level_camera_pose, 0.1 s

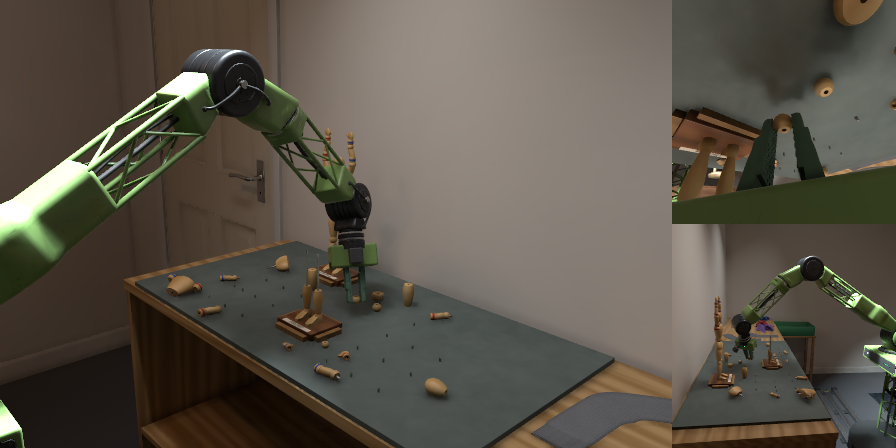R 54 603 1411, 9 92 -39, 98 -1 20, 20. Base. Camera 1487, 0 28 96, 100 -1 0
R514651603509592461598499520020 B500500500

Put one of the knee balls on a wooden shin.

R512638602510592463598497519000
